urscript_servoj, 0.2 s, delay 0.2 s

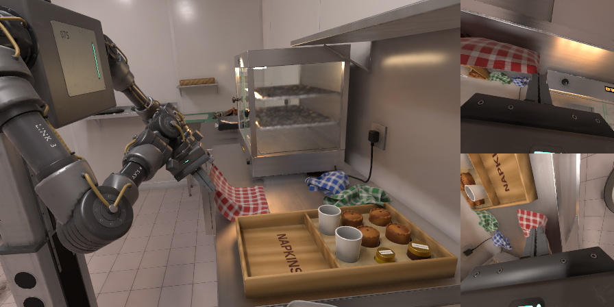R joints 28 16 -70 119 9 -102 -31, 440 -44 126, 53 2 -85, -84 -4 -53, 2. L joints 18 40 -53 133 -29 -89 93, 428 206 127, 67 3 -74, -5 100 -1, 1. Torso joints 944. Base. Camera 507 -785 456, 0 95 -30, 100 -2 -7
servoj([0.4908, 0.2727, -1.2140, 2.0837, 0.1572, -1.7847, -0.5393]) # right
rq_move(251) # right
servoj([0.3086, 0.6898, -0.9268, 2.3268, -0.4981, -1.5577, 1.6264]) # left
rq_move(252) # left
set_torso([0.944])
set_base([0.000, 0.000, 0.0000])

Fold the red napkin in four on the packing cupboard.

servoj([0.4763, 0.2971, -1.2486, 2.0898, 0.1493, -1.7586, -0.4925]) # right
rq_move(255) # right
servoj([0.3409, 0.7024, -0.9934, 2.3197, -0.6159, -1.5610, 1.7949]) # left
rq_move(249) # left
set_base([0.000, 0.000, -0.0001])
